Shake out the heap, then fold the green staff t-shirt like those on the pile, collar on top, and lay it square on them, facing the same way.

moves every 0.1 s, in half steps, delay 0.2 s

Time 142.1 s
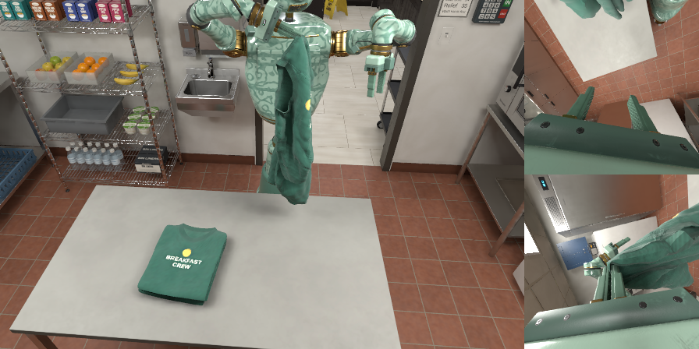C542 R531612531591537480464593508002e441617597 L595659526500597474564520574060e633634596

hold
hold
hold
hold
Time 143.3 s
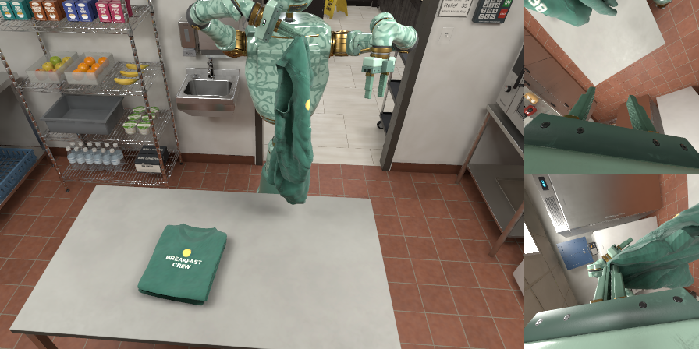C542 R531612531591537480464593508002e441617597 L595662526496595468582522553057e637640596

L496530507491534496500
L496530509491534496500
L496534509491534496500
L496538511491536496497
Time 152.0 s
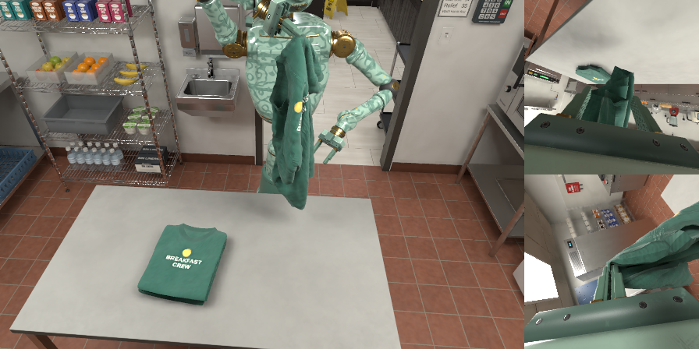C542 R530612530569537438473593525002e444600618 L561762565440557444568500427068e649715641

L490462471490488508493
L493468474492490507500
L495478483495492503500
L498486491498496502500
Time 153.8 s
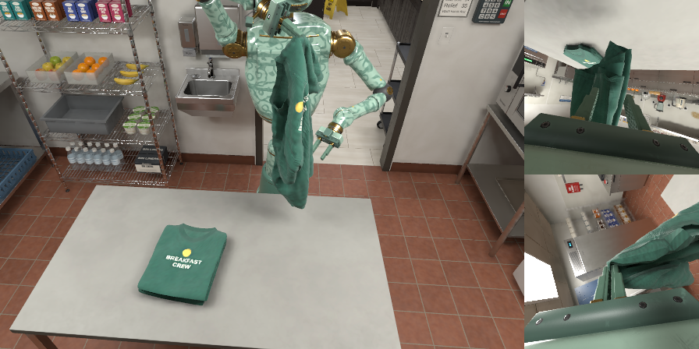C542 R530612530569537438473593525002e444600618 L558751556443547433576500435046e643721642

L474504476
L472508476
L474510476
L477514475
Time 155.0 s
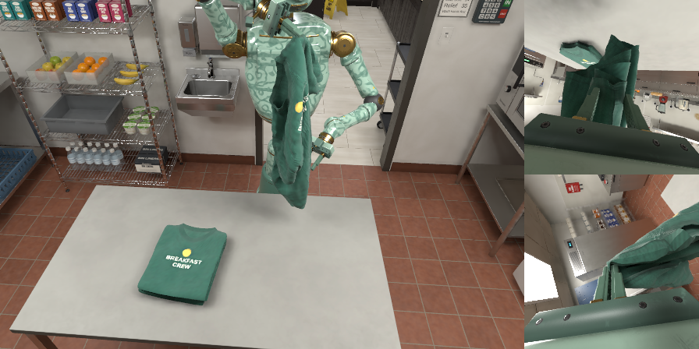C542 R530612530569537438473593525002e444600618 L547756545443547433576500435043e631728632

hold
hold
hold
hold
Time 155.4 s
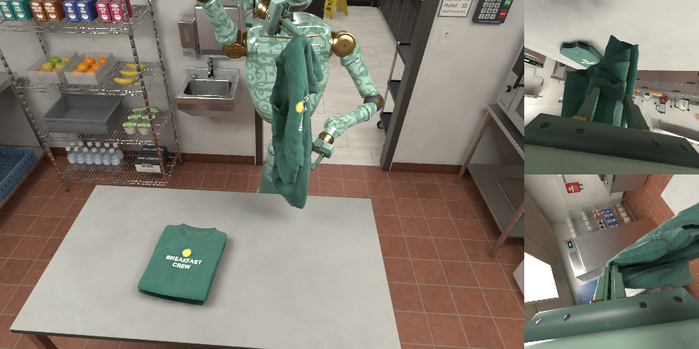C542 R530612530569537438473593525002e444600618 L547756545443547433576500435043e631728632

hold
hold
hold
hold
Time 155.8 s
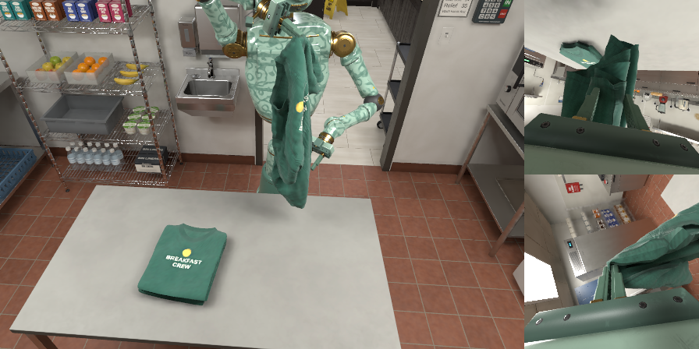C542 R530612530569537438473593525002e444600618 L547756545443548433576500435043e631728632

hold
hold
hold
hold
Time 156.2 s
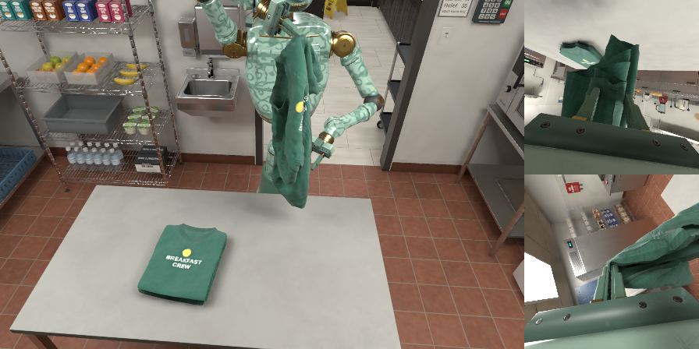C542 R530612530569537438473593525002e444600618 L547756545443548433576500435043e631728632

hold
hold
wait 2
L497500495
L491500492500500500491
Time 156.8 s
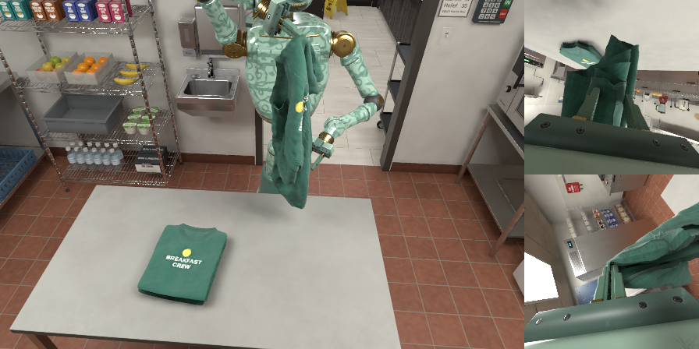C542 R530612530569537438473593525002e444600618 L547756545443548433576500435043e631728632

L490498490
L491498492
L495500495
hold
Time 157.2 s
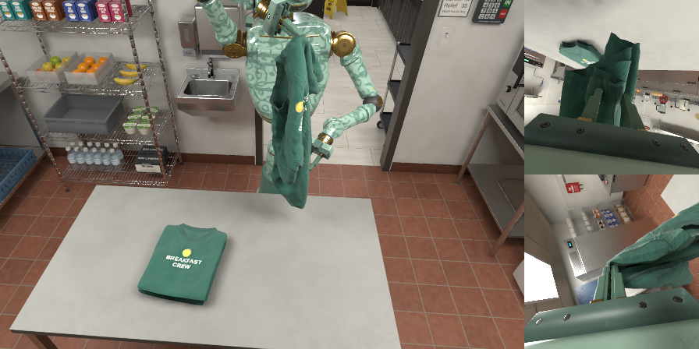C542 R530612530569537438473593525002e444600618 L545756543443548433576500435034e630729630

hold
L500498500500500500490
L500498500500500500490
L500498502500500500497
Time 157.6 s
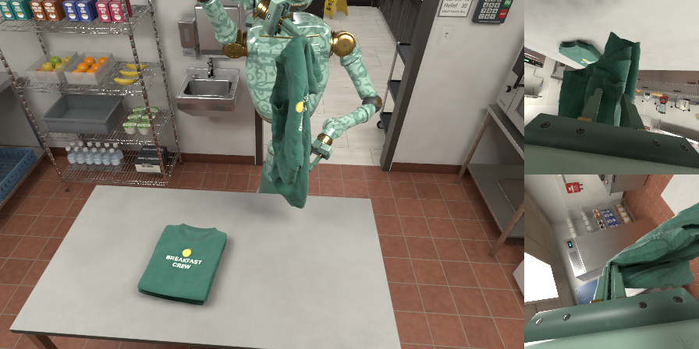C542 R530612530569537438472593525002e444600618 L545757543443548433576500435032e629729630

hold
hold
L500500500500500500490
hold
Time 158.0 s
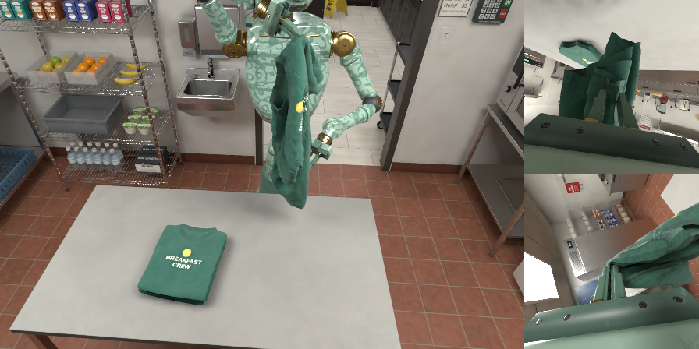C542 R530612530569537438473593525002e444600618 L545756543443548433576500435021e629729630

L500500500500500500497
hold
L500498502500500500504
hold
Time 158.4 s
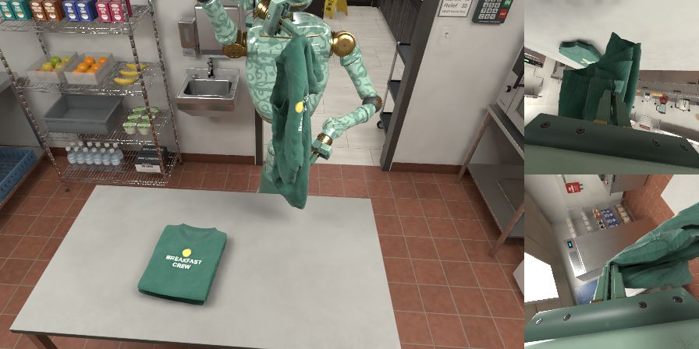C542 R530612530569537438473593525002e444600618 L545757543443548433576500435006e629729629

hold
L500500500
L500500500500500500495
L500500500500500500495
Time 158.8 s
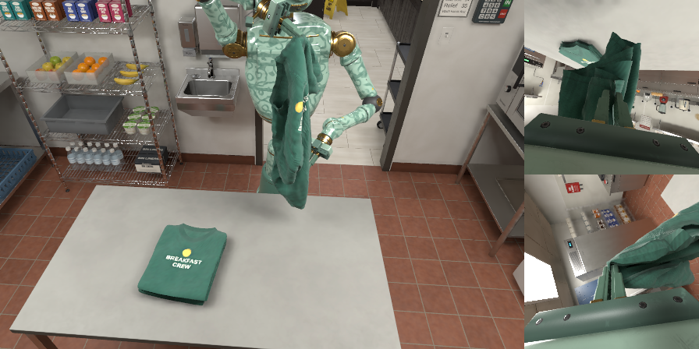C542 R530612530569537438473593525002e444600618 L545756543443548433576500435010e629729630

hold
hold
hold
hold
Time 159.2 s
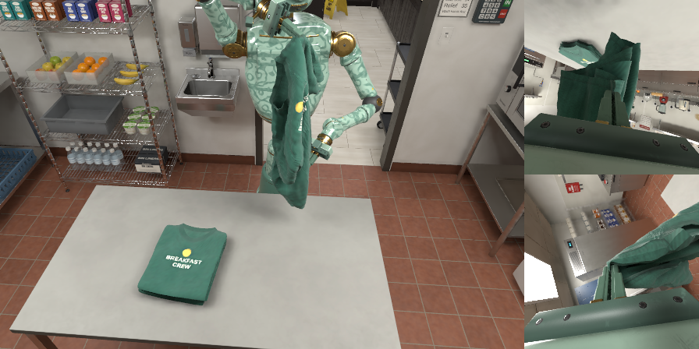C542 R530612530569537438473593525002e444600618 L545757543443548433576500435003e629729629

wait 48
R490494500 L513488497499500496500
R478490497 L528478494498502491500
R466484497502498502500e471516490 L543464489497504487500
R456480495502496502500e465524482 L554456487497506485500
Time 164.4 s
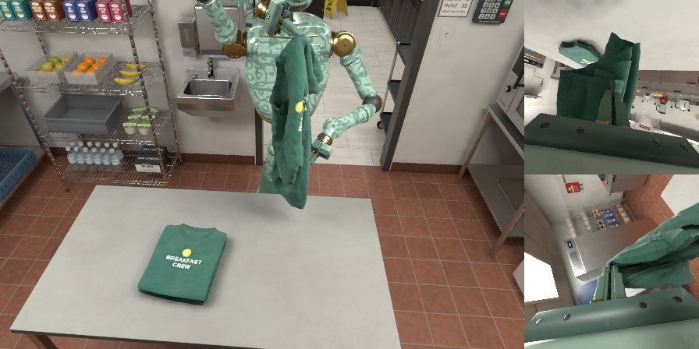C542 R529612529569537438472593525002e443600618 L547755542444548433576498435003e632727628

R452480494502496502500e464524484 L559450484495506483500
R454484495502496502500e471520490 L559448484496506481500
R455490499504496503500e477516495 L556448485496508481500
R457492501504496503500 L558446488496508481500
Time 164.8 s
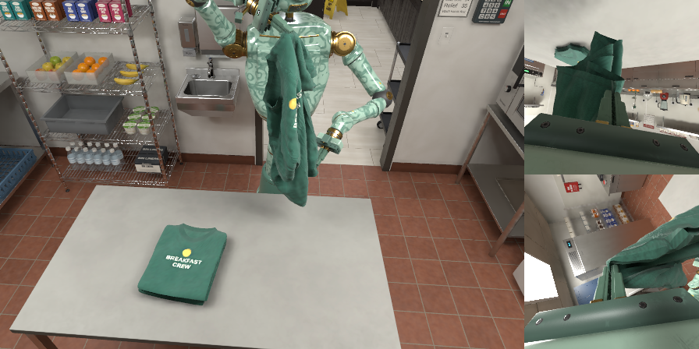C542 R521609528570539440470592525002e437604616 L557747540447552433573489433003e640719625

R459494502502498502500 L556444487495506483500
R461498502502496502500 L554444487495506483500
R461498502502496502500 L553444489496506481500
R461498502502496502500 L553442489496506481500
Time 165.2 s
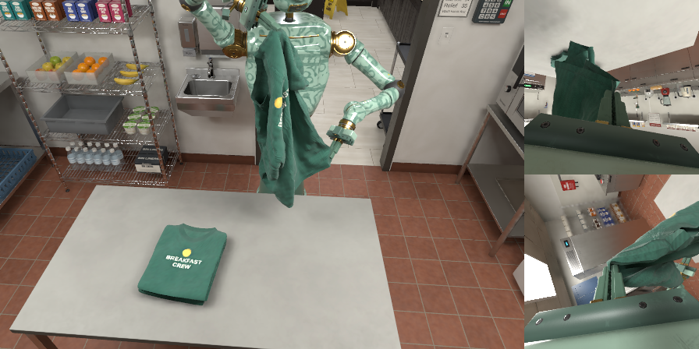C542 R512607528570541442468591526002e432607615 L569735537451557434568477430003e649705622

R461498502501496504500 L551440492496506481500
R462502504503496505500 L552440495496506481500
R464506507 L552438496496506481500
R465512511502496502500 L552438496496508481500
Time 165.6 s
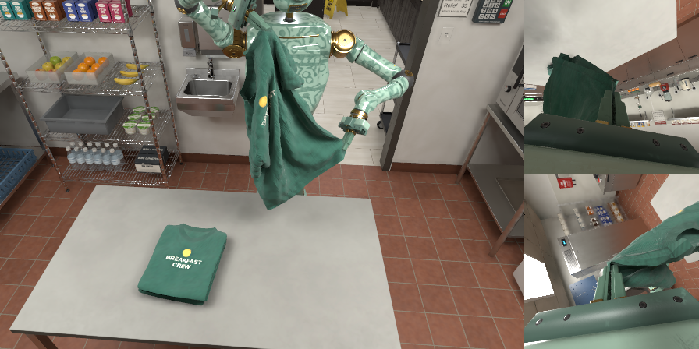C542 R504607528571544445465590526002e428609616 L580723535456562435560466428003e655694622

R465516513501496504500 L549438498496508481500
R464520515503496505500 L547436498496506481500
R468522518504496503500 L547436500496506479500
R469524520504496503500 L549436502496506479500
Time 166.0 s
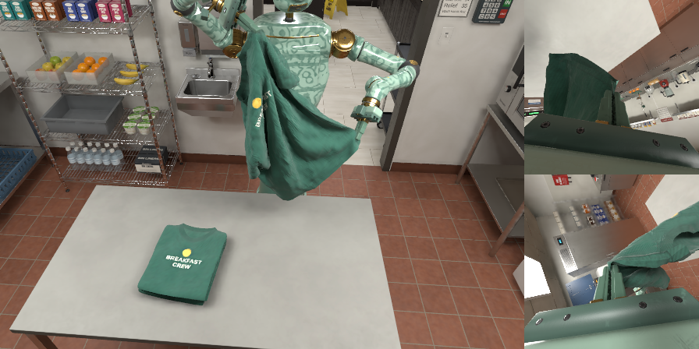C542 R495610530572546448462589526002e422613618 L592708534463566435550455426003e660682624

R469528522501496504500e467526510 L548434506496508479500
R470532526503496505500 L545432509496508479500
R472538529504496503500 L543432511494508478500
R475540530504494503500 L542432513494506478500
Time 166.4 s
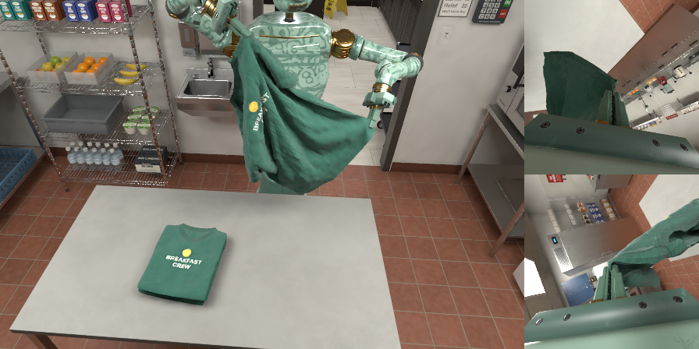C542 R489615534572549450459587527002e417616620 L601696534469569435540447425003e662677626

R477544532503494505500e462536515 L541432517495506476500
R478548536503496505500e462540517 L539432518497508477500
R480554539503496505500e465538523 L537432520496508479500
R482556539503494505500 L534430523494508478500
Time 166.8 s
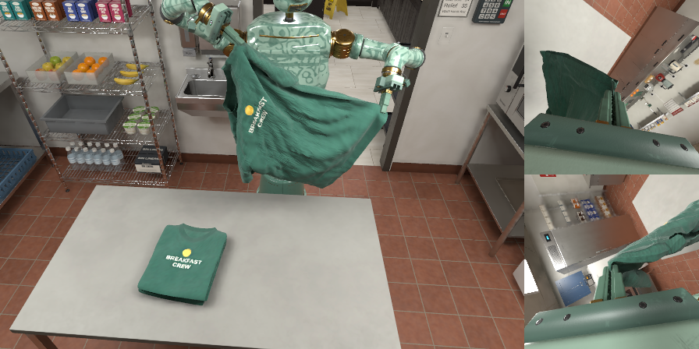C542 R484624540572551454456586527002e409623623 L610682537477571433526439426003e663671627

R487556542e467544520 L532428525495508476500
R491560543503496505500e467548520 L530428525495506476500
R491564543503494505500e471546523 L525428526495506476500
R493564542e476540526 L523432527495508476500
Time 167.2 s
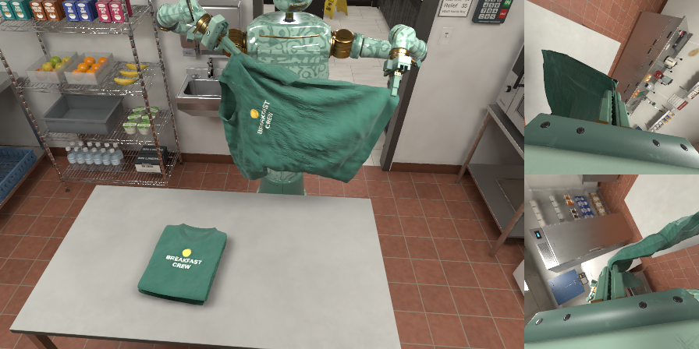C542 R480637549572554457453584527002e400634629 L619665543485572432509433427003e663665628

R497552536504496503500 L518444522496506481500
R498536528 L513460517499504487500
R499518514502498502500 L506478509499502494500
R501506504
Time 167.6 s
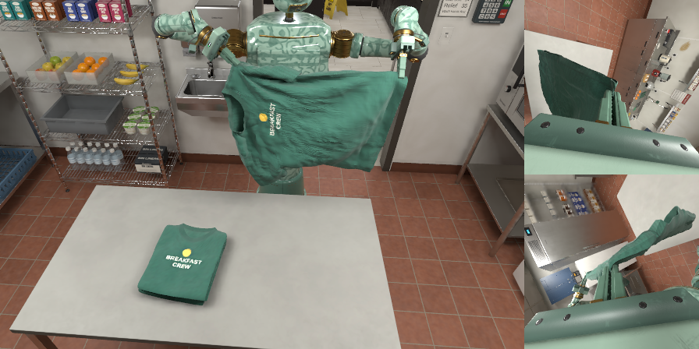C542 R479648557573556460451583527002e397640633 L622653547493571430496430429003e663662626

hold
hold
hold
hold
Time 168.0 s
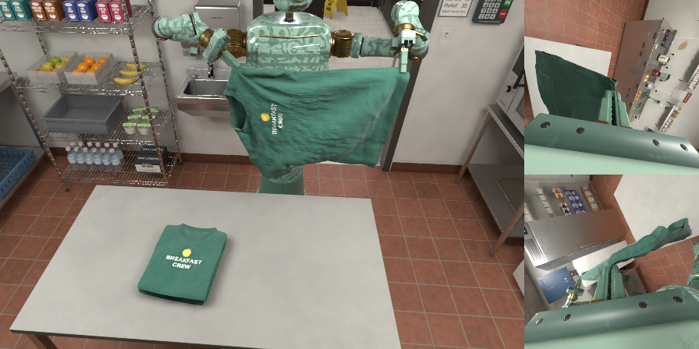C542 R479651558572557461450582527002e396642634 L623651548494571430493430429003e662661625

hold
hold
hold
hold
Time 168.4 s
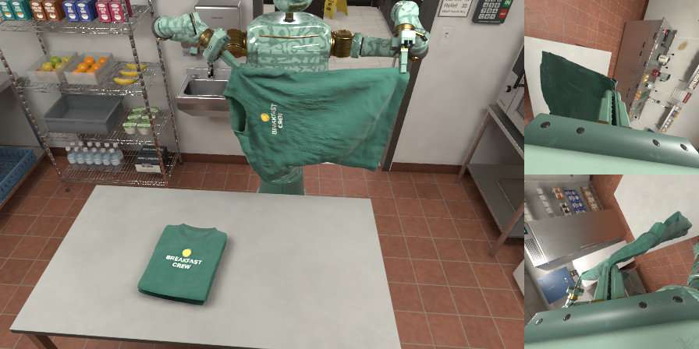C542 R479651558573557461450582527002e396642634 L623651548494571430494430429003e662661625

hold
hold
hold
hold
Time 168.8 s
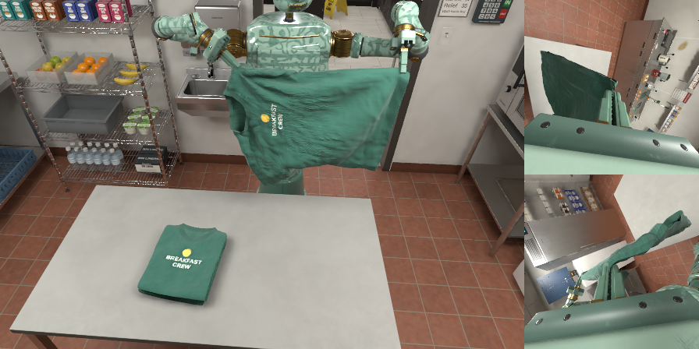C542 R479651558573557461450582527002e396642634 L623651548494571430494430429003e662661625

hold
hold
hold
hold
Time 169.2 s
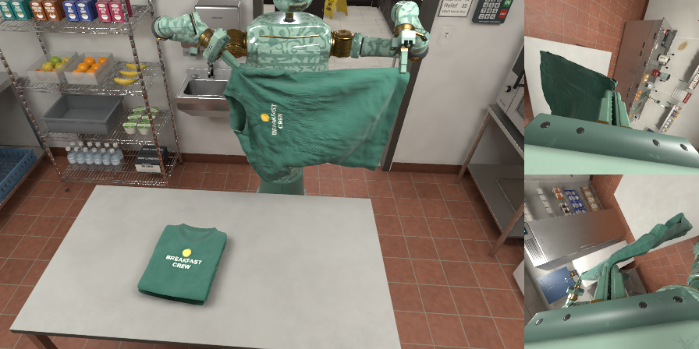C542 R479651558573557461450582527002e396642634 L623651548494571430494430429003e662661625

hold
hold
hold
hold
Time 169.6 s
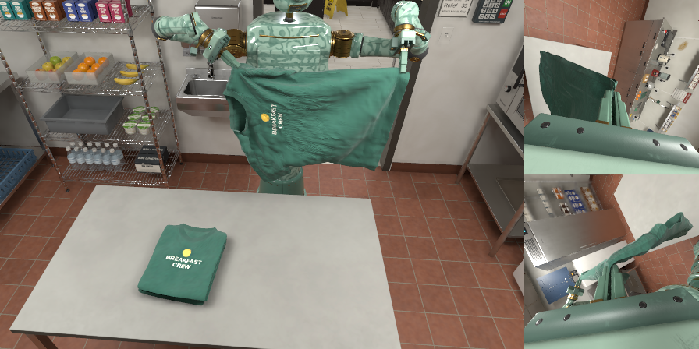C542 R479651558573557461450582527002e396642634 L623651548494571430494430429003e662661625

hold
hold
hold
hold
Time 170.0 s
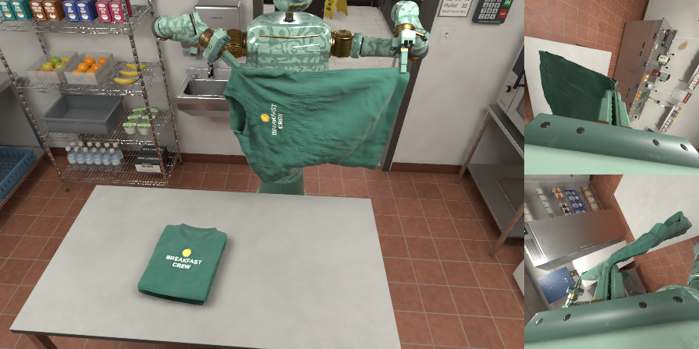C542 R479651558573557461450582527002e396642634 L623651548494571430494430429003e662661625

hold
hold
hold
hold
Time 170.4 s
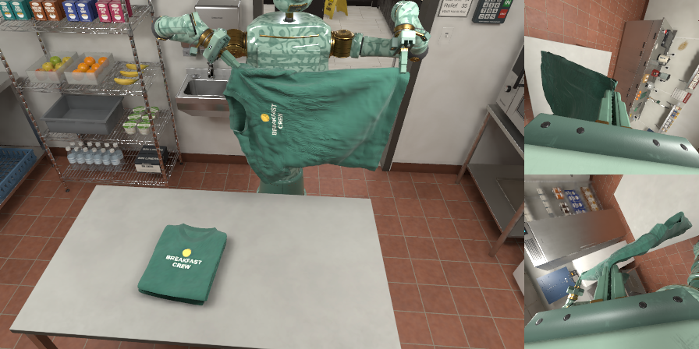C542 R479651558573557461450582527002e396642634 L623651548494571430494430429003e662661625

hold
hold
hold
hold
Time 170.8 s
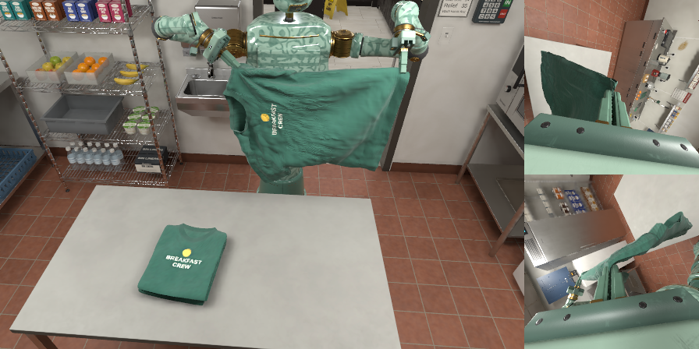C542 R479651558573557461450582527002e396642634 L623651548494571430494430429003e662661625

hold
hold
hold
hold
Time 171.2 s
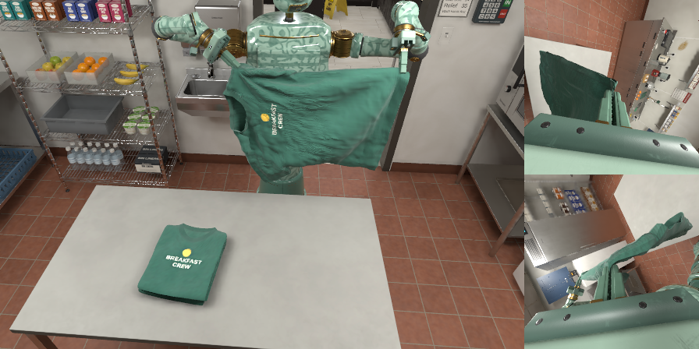C542 R479651558573557461450582527002e396642634 L623651548494571430494430429003e662661625

hold
R500456502 L510456500
R498432500 L517432497
R498514489 L514514491
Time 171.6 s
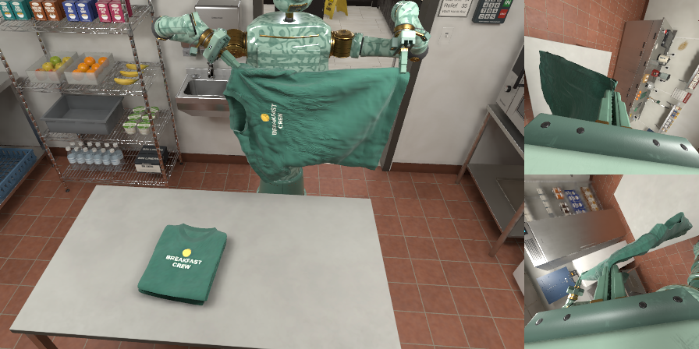C542 R479651558573557461450582527002e396642634 L623651548494571430494430429003e662661625

R499598484 L507598485
R501522496 L503522496
R500412512 L500410510
R498474508 L499472506
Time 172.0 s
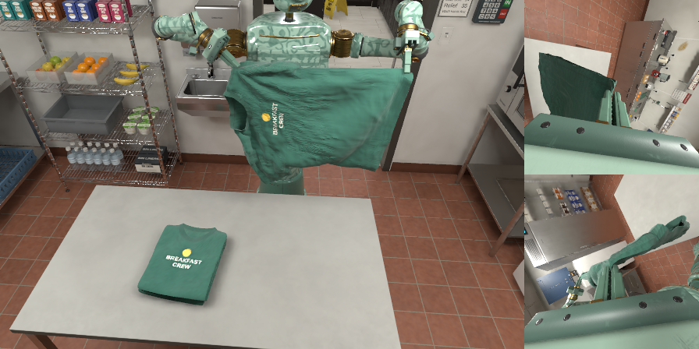C542 R479653556573557462450582527002e396643632 L626653546494571430494430429003e663663626

R499586494 L499586494
R500536498 L500538498
R500424512 L500424510
R499434514 L499432514
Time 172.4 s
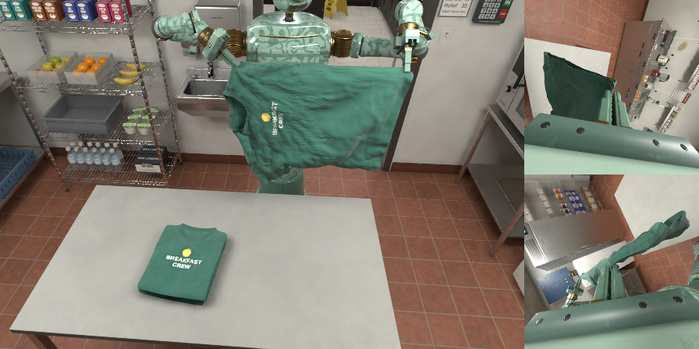C542 R479655556573557462450582527002e396644632 L626655546494572430494430429003e663663626

R500512510 L498512510
R499534504 L499536504
R500516500 L502516500
hold
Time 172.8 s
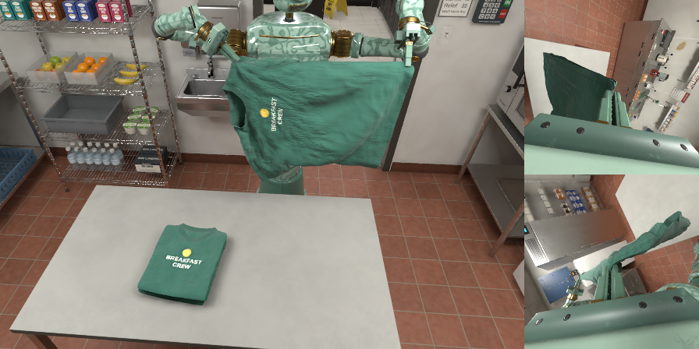C542 R479648559573557461450582527002e396643632 L626647548494571430494430429003e662661624

hold
hold
hold
hold
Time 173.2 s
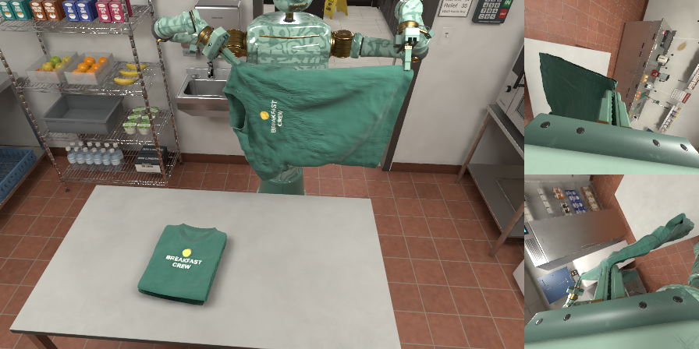C542 R479649558573557461450582527002e396643632 L626648548494571430494430429003e662661625

hold
hold
hold
hold
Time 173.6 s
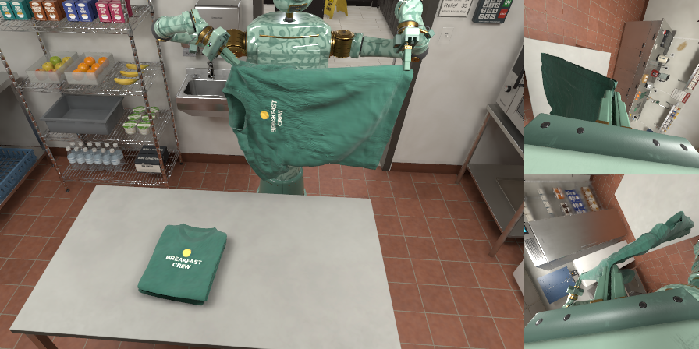C542 R479648558573557461450582527002e396643632 L626648548494571430494430429003e662661625

hold
hold
hold
hold
